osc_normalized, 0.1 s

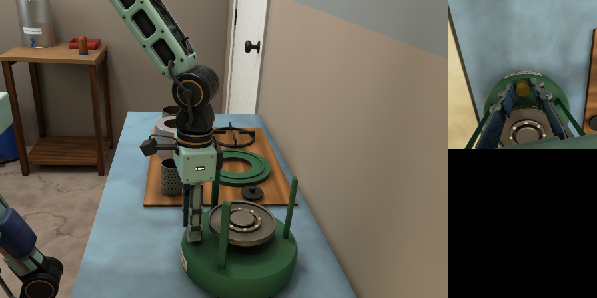R 534 -161 93, 0 -1 -100, -17 99 -1, 37. Base. Camera 497 -784 568, 13 89 -44, 99 -11 7

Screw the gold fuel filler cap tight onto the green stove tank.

[0.001, -0.008, 0.000, -0.002, 0.000, 0.353, 0.47, 0.000, 0.000, 0.000]
